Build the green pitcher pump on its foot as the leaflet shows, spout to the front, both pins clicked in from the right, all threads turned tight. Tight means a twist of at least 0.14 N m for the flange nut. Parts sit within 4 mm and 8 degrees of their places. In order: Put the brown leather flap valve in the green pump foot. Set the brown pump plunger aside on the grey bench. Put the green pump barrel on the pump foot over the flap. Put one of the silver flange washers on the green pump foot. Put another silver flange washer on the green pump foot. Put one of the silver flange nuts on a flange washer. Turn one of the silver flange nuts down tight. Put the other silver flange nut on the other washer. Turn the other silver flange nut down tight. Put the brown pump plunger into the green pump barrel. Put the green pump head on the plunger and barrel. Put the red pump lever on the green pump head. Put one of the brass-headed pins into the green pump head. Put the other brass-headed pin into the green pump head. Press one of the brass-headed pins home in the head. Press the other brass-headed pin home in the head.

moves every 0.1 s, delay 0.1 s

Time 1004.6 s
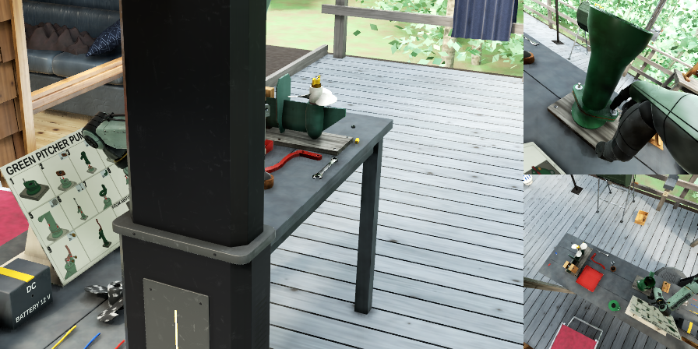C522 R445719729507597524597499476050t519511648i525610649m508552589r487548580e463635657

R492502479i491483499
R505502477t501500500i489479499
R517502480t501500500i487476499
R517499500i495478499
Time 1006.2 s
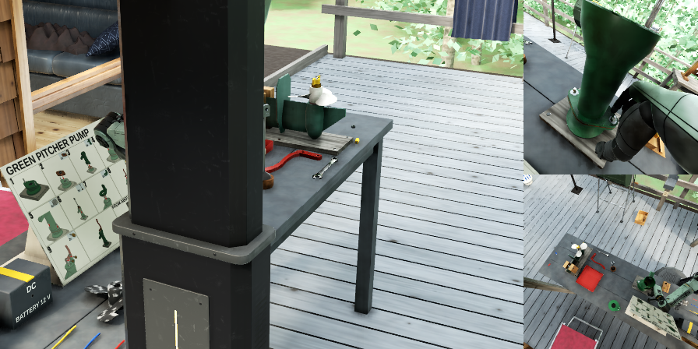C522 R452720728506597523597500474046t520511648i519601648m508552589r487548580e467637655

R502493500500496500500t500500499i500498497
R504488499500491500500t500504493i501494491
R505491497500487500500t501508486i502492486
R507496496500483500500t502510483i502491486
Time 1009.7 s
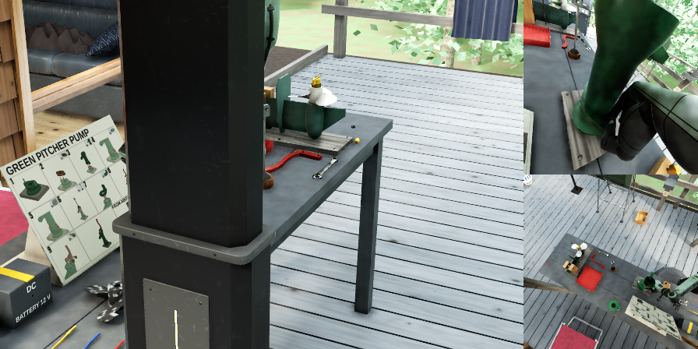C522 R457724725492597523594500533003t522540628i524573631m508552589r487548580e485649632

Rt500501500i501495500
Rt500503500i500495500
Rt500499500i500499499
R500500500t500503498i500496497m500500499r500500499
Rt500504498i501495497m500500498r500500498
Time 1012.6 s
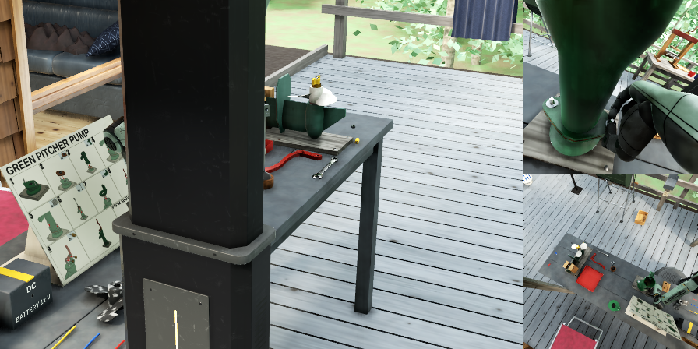C522 R457725725514597521583500444000t522542627i527569630m508553579r487551570e464631665

Rt503517493i501482491r500500498
R500509499499501500500
Rt503518492i502481490m500501499
Ri503480489
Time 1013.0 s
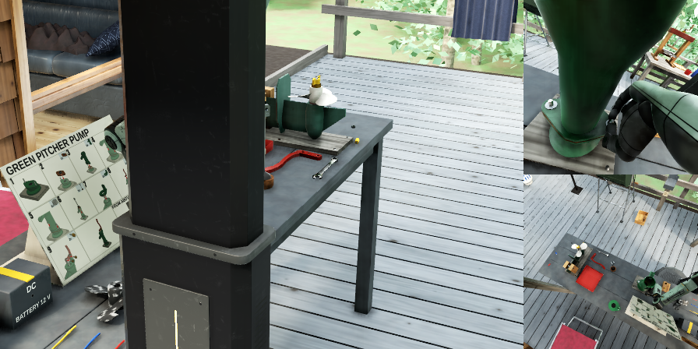C522 R457725725514597520582500443000t521542627i526569630m508553577r487551569e464630666

hold
R499501501t502510496i501489495
R500502499t501500500i501500500m500499501
R500502498t500499499
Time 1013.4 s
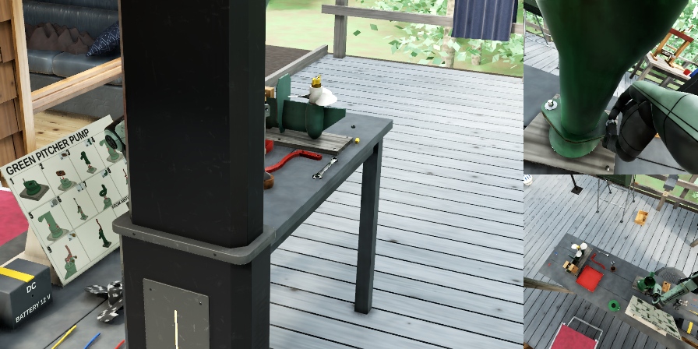C522 R457725725514597520582500443000t521542628i525568631m508554577r487551568e464631665

R500500498i500501500
R500498499t500498500i500501500
Rt500498500i500502500
Rt500495501i499506500r500500501
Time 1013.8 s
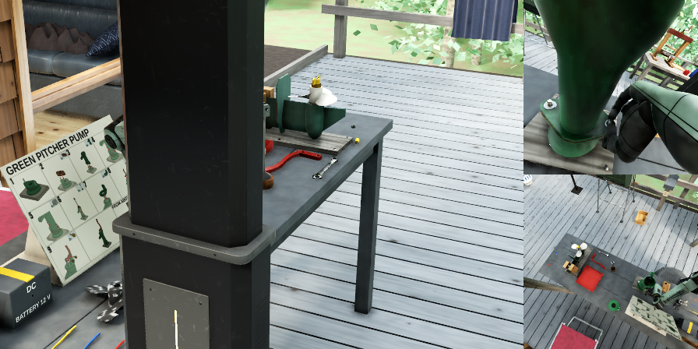C522 R457724725514597520582500443001t521541627i526570631m508553578r487551568e465632664

Rt500495501i498507500m500499505r500498505
Rt501497501m500499508r500499506
R501500499500498500500t501499501m500499508r500499507
R501500499500493500500m500500506r500499506
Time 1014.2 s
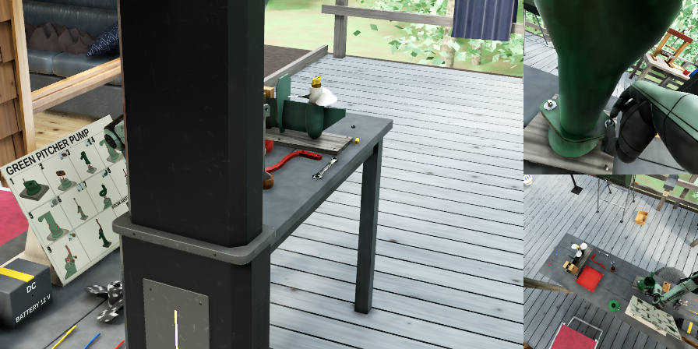C522 R457724725514597520582500443009t521536628i524576631m508552582r487549573e464631664

R501500500500489500500m500501504r500499505
R501500500501485500500
R501500500501483500500m500500502
R501500499500483500500
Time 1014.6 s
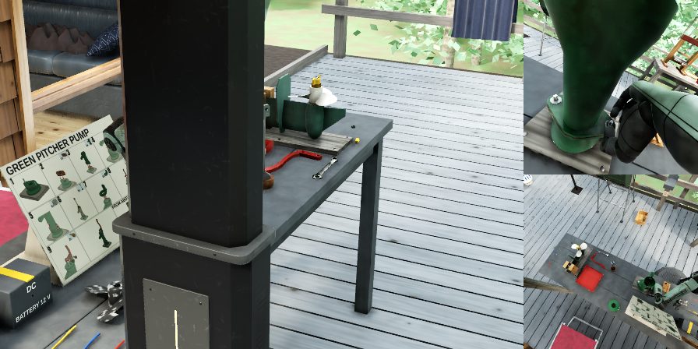C522 R457724725511597522590500457010t522536629i524577631m508553589r487548579e468636658

R501500500500483500500
R501501500501482500500
R501501500501482500500
R501500500501483500500
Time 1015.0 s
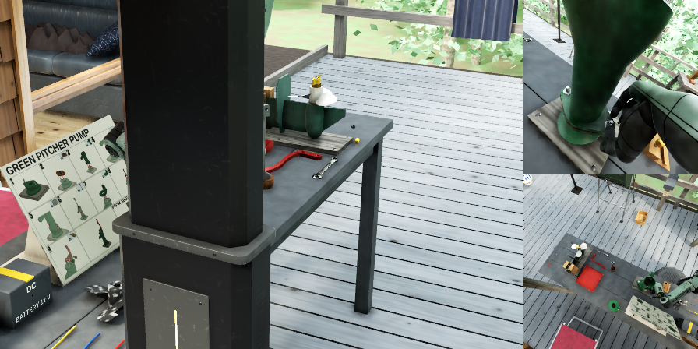C522 R457724725504597523598500483010t522536629i524577631m508552590r487549579e473642648

R501500500501483500500
R501500500500482500500
R501500501500483500500
R501501501501484500500
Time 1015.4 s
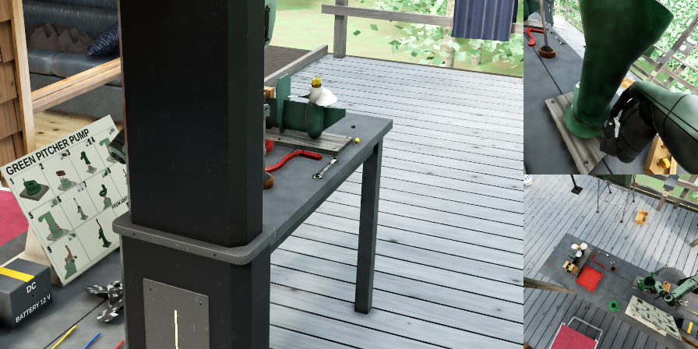C522 R457724725498597524599500510010t522536629i524577631m508552590r487549579e480646639

R501501500501486500500
R501500500501489500500
R501500500500492501500
hold
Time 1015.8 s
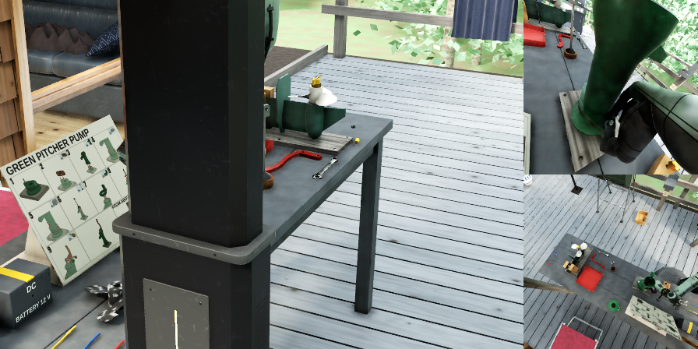C522 R457724725493597523595500531010t522536629i524577631m508552590r487549579e485648633

hold
hold
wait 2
Rt500503500i500496500
Rt500505500i500495500
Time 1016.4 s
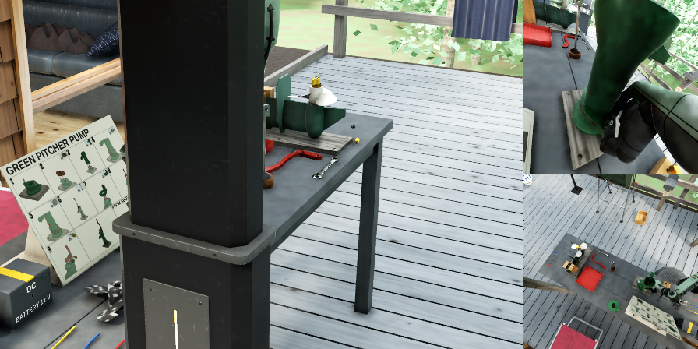C522 R458724725491597523594500534010t522536629i524577631m508552590r487549579e486649632

Ri500495500
Ri500495500
Ri501495500
Rt500501500i501495500
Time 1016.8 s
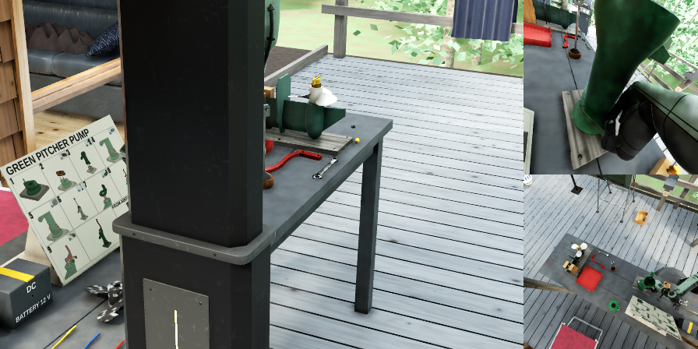C522 R458724725491597523594500534002t522540629i524571631m508552590r487549579e486649632

Rt500503500i501495500
Rt500502499i500497498
Rt501510495i501490494m500500497r500500497
Rt502516491i503484489m500499496r500500496
Rt503518490i504482488
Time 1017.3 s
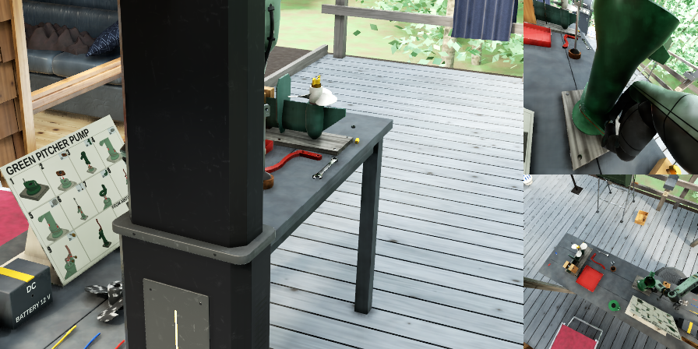C522 R458724725491597523594500534000t522541629i524568631m508552589r487549579e486649632

Rt503520490i504480488m500500496r500500497
Rm500500496r500500497
Rm500500496r500500497
Rm500500496r500501497
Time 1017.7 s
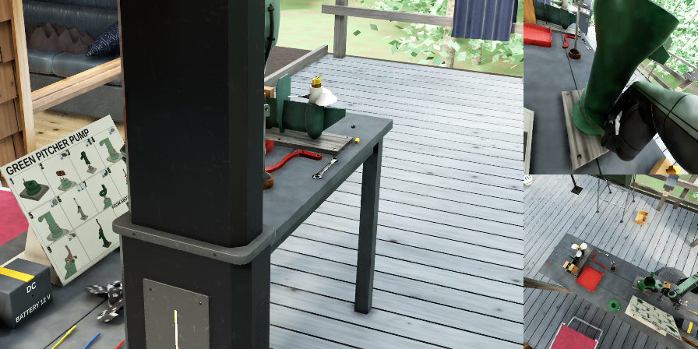C522 R458724725491597523594500534000t522541629i525568632m508552584r487549574e486649631

R499502501t503520489i504480487m500500496r500501497
R499505501
R499507500500504500500m500501497r500501497
R499508500500512500500
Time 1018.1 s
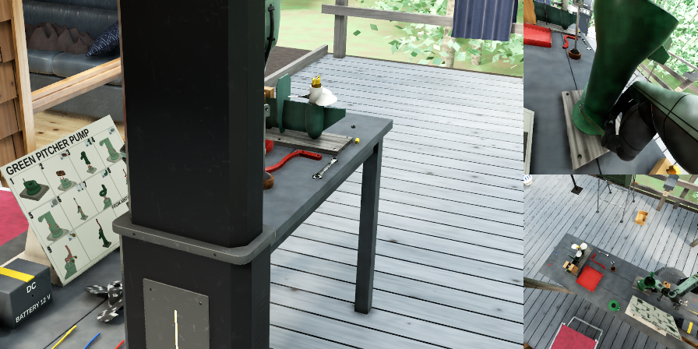C522 R458724725491597523594500534000t522541629i524568632m508552579r487550570e486649632

R499509500499517500500
R499510499499518500500m500502498r500501499
R499510499499518500500
R499510499499518500500
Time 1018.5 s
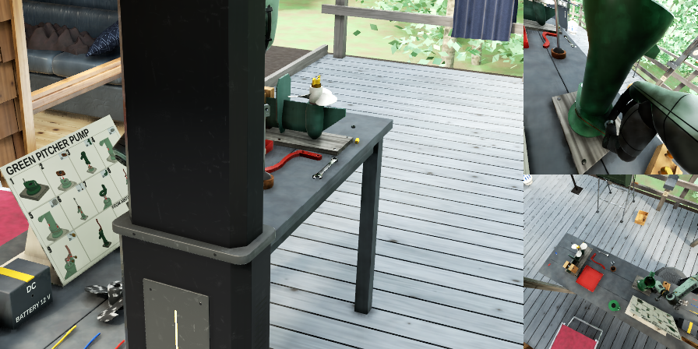C522 R457724725496597525599500514001t521541628i524569632m508553576r487551568e481647638

R499510500498518500500
R499510500498519500500
R499510500499519500500
R499510499499518500500
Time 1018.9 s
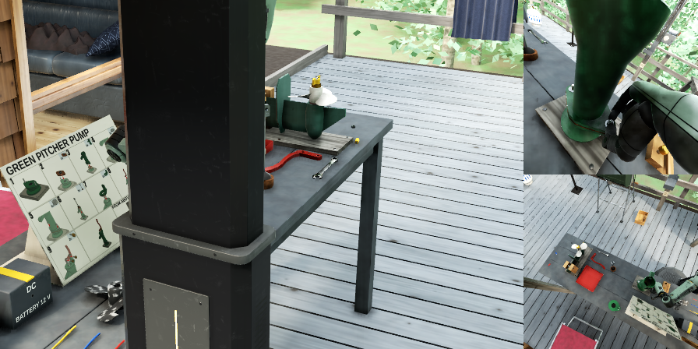C522 R457724725503597526599500486001t521541628i524569632m508555575r487551568e474643647

R499509499498518501500
R499510499498518501500
R499510500499518500500
R499509500499518500500
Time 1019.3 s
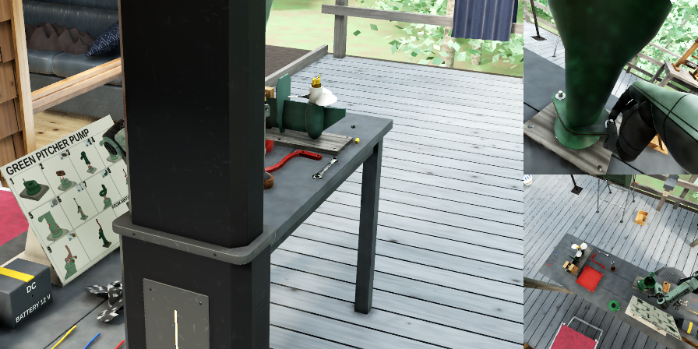C522 R457725725510597523590501457001t519542628i524569631m508555575r487551568e467635659

R499509500499514500500
R500509500499507500500
hold
hold
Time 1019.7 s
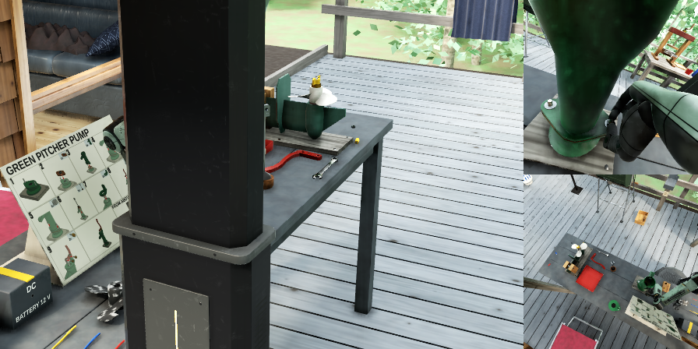C522 R457725725514597521582500443000t519542627i524568631m508555575r487551568e464631664

R500502501t504514494i503485492
R500502500t501505498i501494498
R501502500t500500499i500500499
R501500500t500499500i500501500
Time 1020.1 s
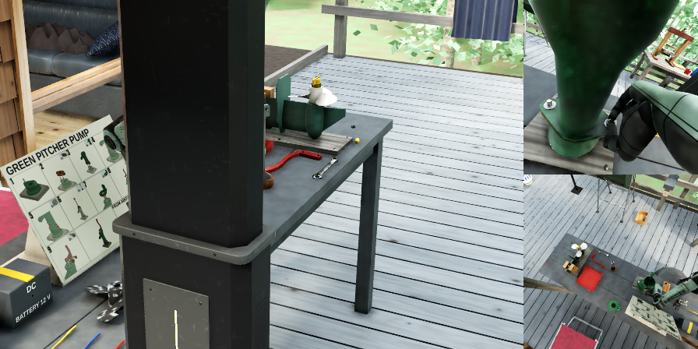C522 R457725725514597521582500443000t520542628i524568631m508555575r487551568e464632664

Rt500498500
Ri500502500
Rt500496501i500504500
Rt501494501i499508499m500499504r500499503
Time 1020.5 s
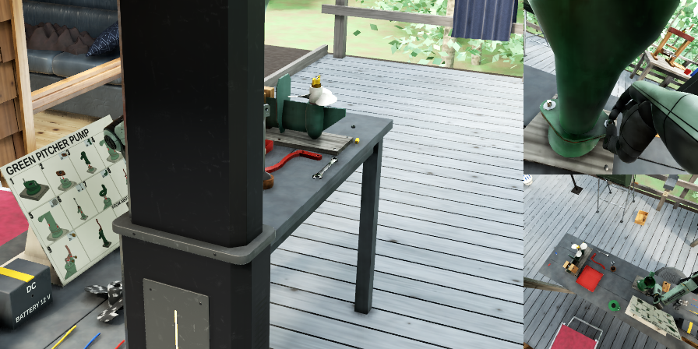C522 R457725725514597521582500443003t519540628i524570631m508555575r487551568e465632664

Rm500499507r500498507
R500499500500496500500t502498500i499504500m500500507r500497508
R501499500500491500500m500500507r500499507
R501500500500487500500m500500506r500499505
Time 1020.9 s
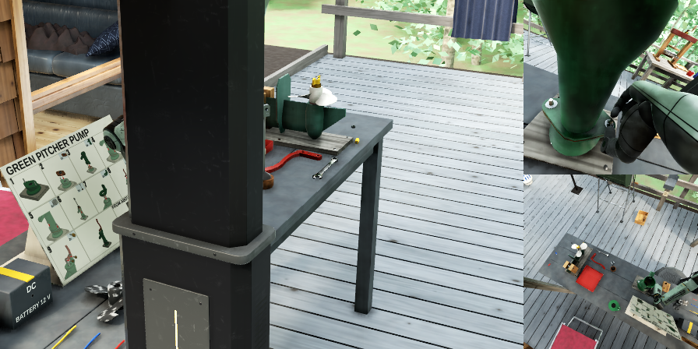C522 R457724725513597521585500447011t521535628i523577630m508554582r487548575e465633663

R501500499500484500500t501500500m500499506
R501500499500483500500r500500502
R501500500500483500500
R501500501500482500500
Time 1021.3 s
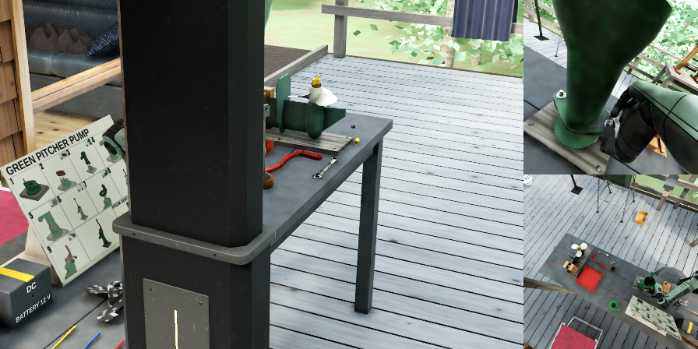C522 R457724725508597523595500469010t522535628i523578631m508553589r487548579e470639654

R502500500500482500500
R501500500501483500500
R501500500501483500500
R501500500500483500500
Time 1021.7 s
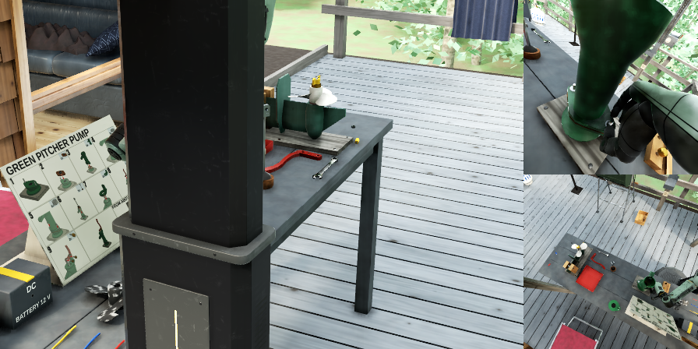C522 R457724725500597524600500499010t522535628i523578631m508553589r487548580e477645643

R501500500500483500500
R501500501501483500500
R501501500501485501500
R501500500500488501500
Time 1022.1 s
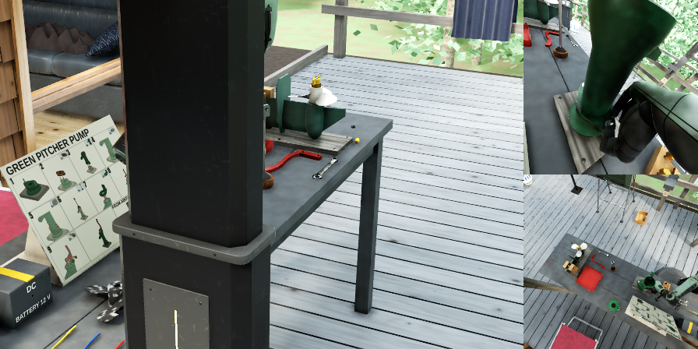C522 R457724725495597523598500522010t522535628i523578631m508553589r487548580e482647637

R501500500500491500500
R500500501501494500500
hold
hold
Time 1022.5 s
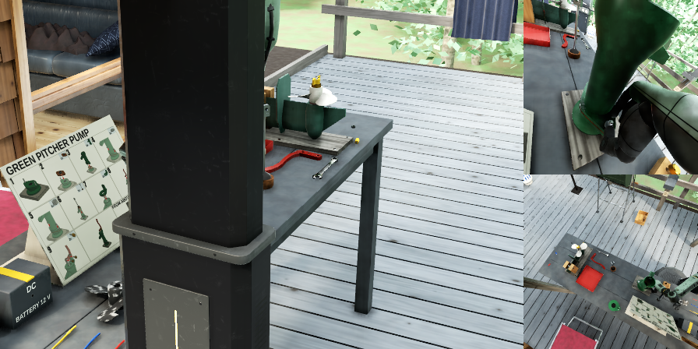C522 R457724725492597522594500534010t522535628i523578631m508553589r487548580e486649632

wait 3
Rt500503501i501496500
Rt500505501i501495500
Rt500504500i501495500
Ri500495500
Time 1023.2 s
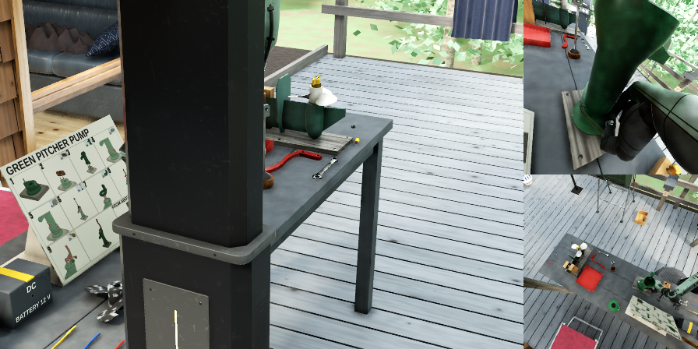C522 R457724725491597523594500533005t522539629i524574631m508553589r487548580e486649632

Ri500495500
Rt500501500i500495500
Rt500503500i501495500
Rt500504500i500499500
Rt500501500
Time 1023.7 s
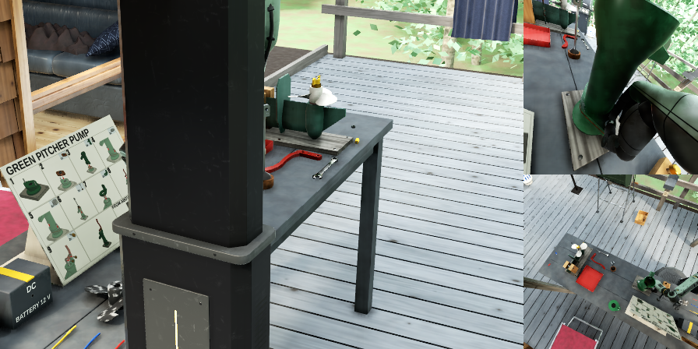C522 R457724725491597523594501533000t522541629i524568632m508553589r487548580e486649632

Rt501507496i502492495m500500499r500500499
Rt502513492i503485491m500500496r500500496
Rt502519489i504480487
Ri503481488m500500496r500500496
Rt502520489i503480488m500500496r500500497
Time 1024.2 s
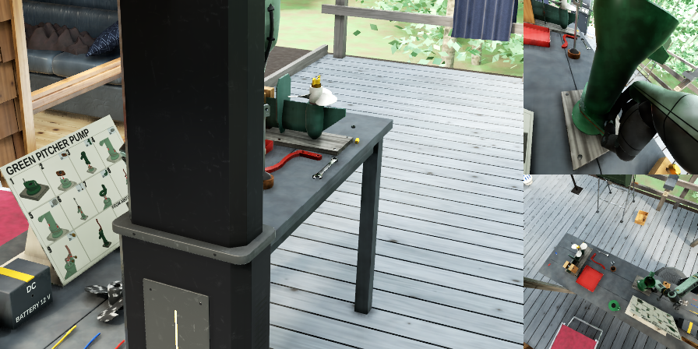C522 R458724725491597523594501533000t523541629i525568631m508553586r487549576e486649632

Rm500500496r500500497
Rm500500496r500500497
Rm500500496r500501497
R500502500
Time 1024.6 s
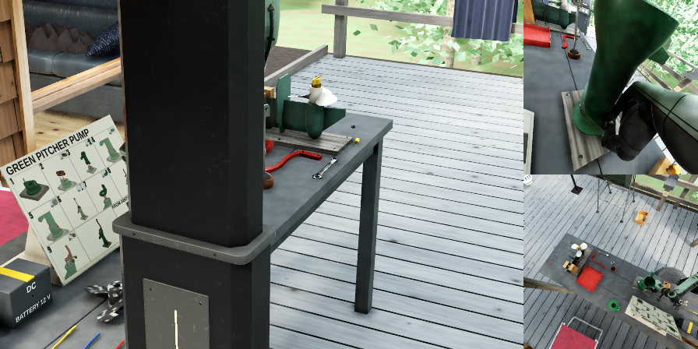C522 R457724725491597523594501533000t522541629i524568632m508553581r487549572e486649632

R500505500m500500497r500501497
R500508500500504500500
R499511499499511500500m500501498r500501498
R499512499499516500500
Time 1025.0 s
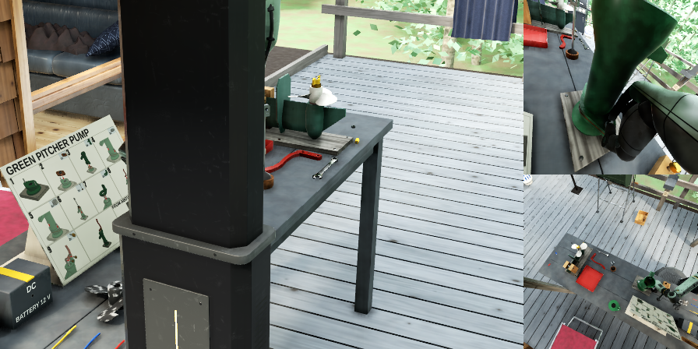C522 R458724725492597524596501529000t522541629i524568631m508553577r487550569e485648633

R499513499499518500500m500501499r500502499
R499514499499518499500
R499513498498518499500
R499513498498518500500
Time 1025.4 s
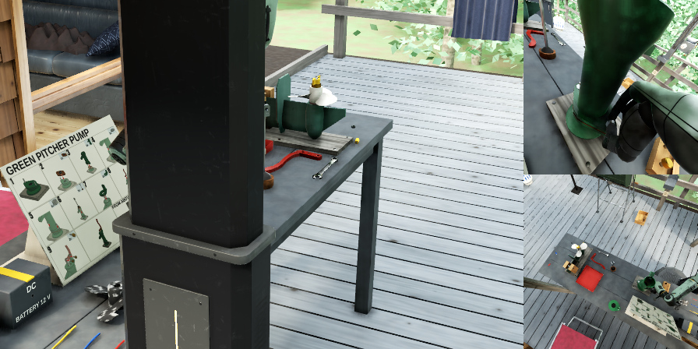C522 R457725726499597526600500503001t521542627i525569631m508554576r487552568e479645641

R499514498498518500500
R499514498499518500500
R499514498499518500500
R499514498498518501500
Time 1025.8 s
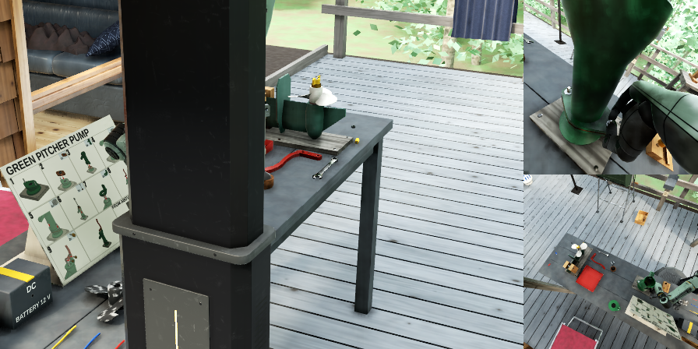C522 R457725726507597525596500473001t520541627i525569631m508554576r487552568e470640652

R499514498498519501500
R499513497498519500500
R498513497499518500500
R498513496499514501500
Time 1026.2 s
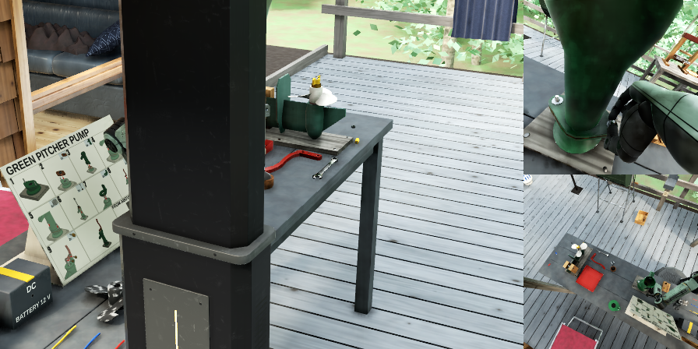C522 R458725726512597522587500451001t518541627i525569631m508554576r487552568e466634661

R499513496499507501500
hold
R498513496499501500500
hold
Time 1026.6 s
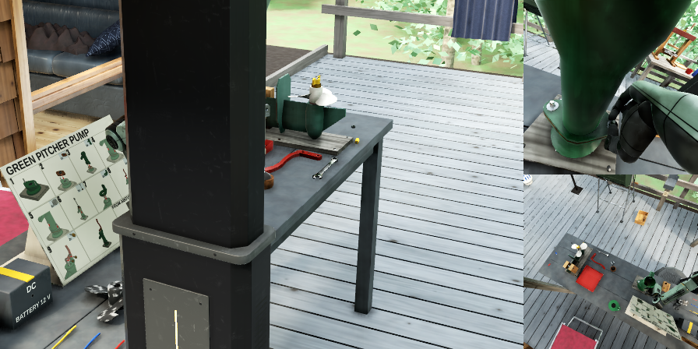C522 R458725726514597521582501443001t517541627i525569631m508554576r487552568e464631665

hold
R498503499t504510497i502489495
R498504497t499500500i500499500
R498503496t500499499i500501499
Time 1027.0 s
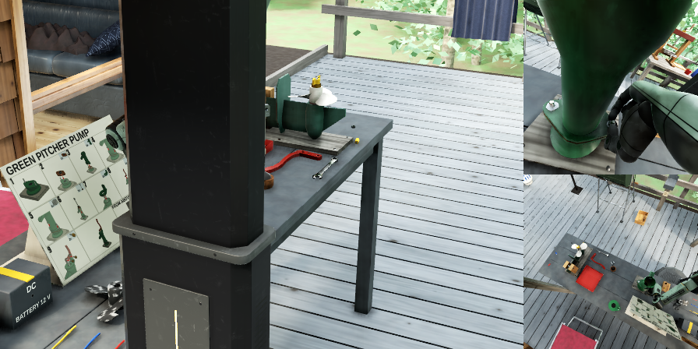C522 R457725726514597520582500443001t518542627i526569631m508554576r487552568e465631665

R499500496
Rt500498500i499501500
Rt500498500
Rt500494501i499506500m500500501r500500501
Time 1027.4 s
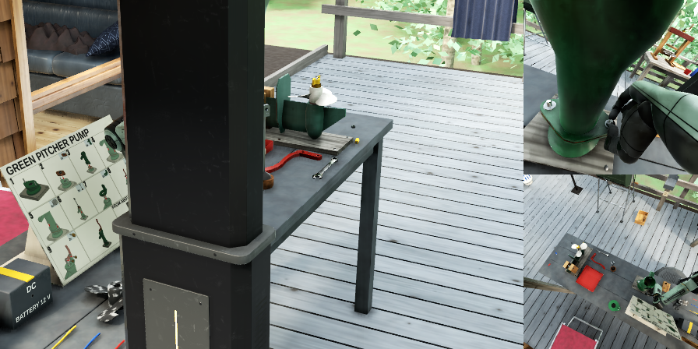C522 R457725724514597520582500443003t517540626i525570630m508554576r487552568e465632664

R501500501t502495501i499507500m500499506r500498505
Rt504497502m500498509r500497508
Rt504500501m500498509r500497508
R500500499500498500500m500500507r500499506
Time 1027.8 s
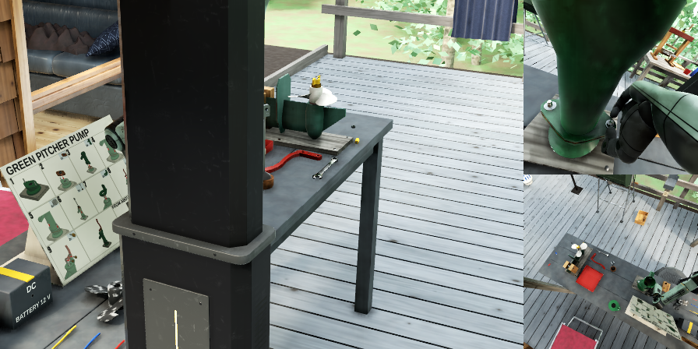C522 R457725725514597520582500443010t520535628i524577631m508552583r487549574e465632664

R500500499500492500500t501500500r500500504
R500500500500487500500m500501503
R501500500500485500500
R501500500500483500500r500500501
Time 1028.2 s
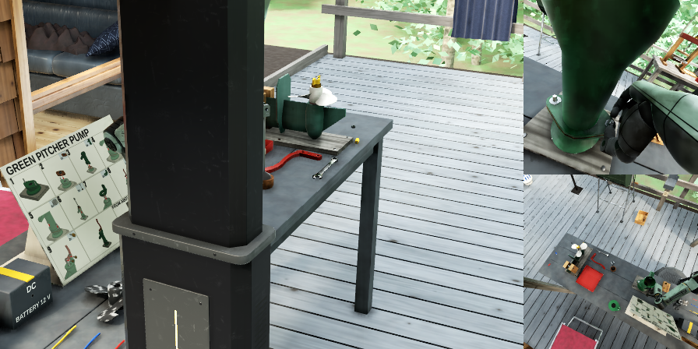C522 R457724725511597522589500455010t522536628i524577631m508553589r487549579e467635660

R501500499500483500500
R501500500500483500500
R501500500501483500500
R501500500501483500500
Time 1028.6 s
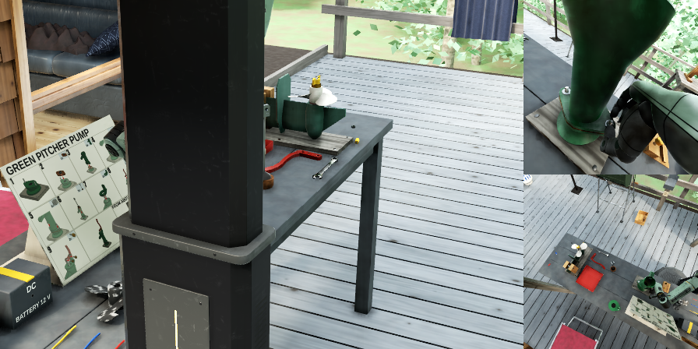C522 R457724725505597523598500480010t522536628i524577631m508553589r487549580e472641650

R501500500501483500500
R501500500501483500500
R501500500500483500500
R501500500500483500500
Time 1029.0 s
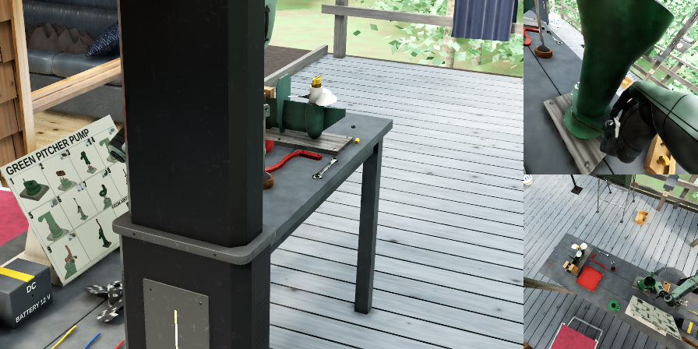C522 R457724725498597524600500506010t522536628i524577631m508553589r487549580e478645641

R501500500501484500500
R501501500501487500500
R501500501500491500500
R500500500500494500500
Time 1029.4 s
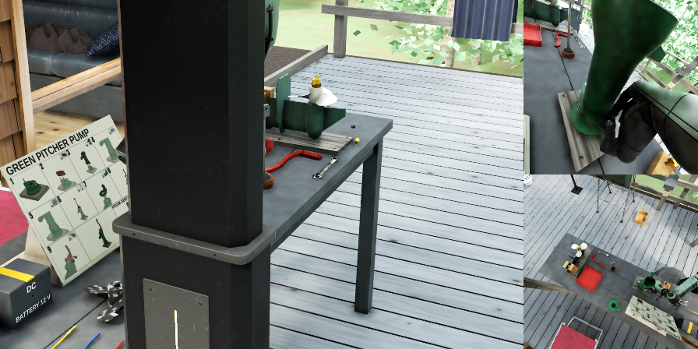C522 R458724725493597523596500528010t522536628i524577631m508553589r487549580e484648634

hold
hold
hold
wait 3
R500500500500505500500
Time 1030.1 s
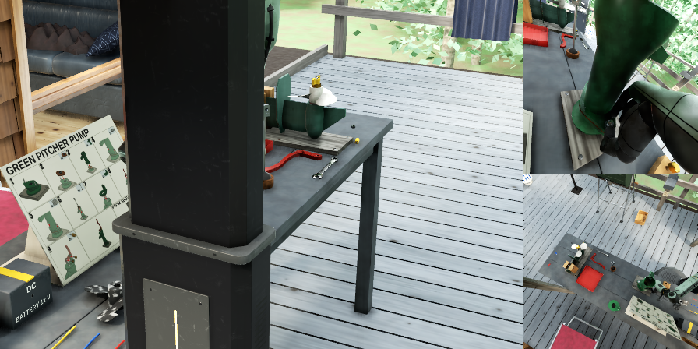C522 R457724725492597523595500532010t522536628i524577631m508553589r487549580e485648632

R500500500500510500500
R500500500500513500500
R499500501500514500500
R499500501500511500500
